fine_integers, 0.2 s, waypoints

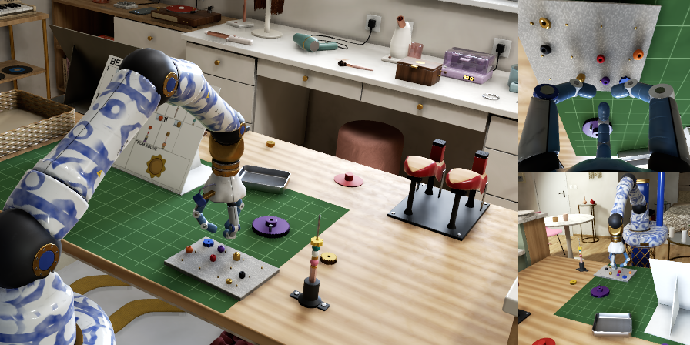R 615 -100 62, 0 -1 -100, 70 71 0, 24, tips 0 -20 133, 17 10 133, -17 10 133. Camera -620 -546 815, 87 26 -42, 32 -95 7
61526,-10011,6209,11917,29016,-85,2449,0,-2049,13281,1746,991,13288,-1744,1012,13257

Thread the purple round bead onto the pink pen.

61682,-9600,4081,11632,29076,75,2462,0,-2066,13293,1747,1000,13298,-1752,1008,13267
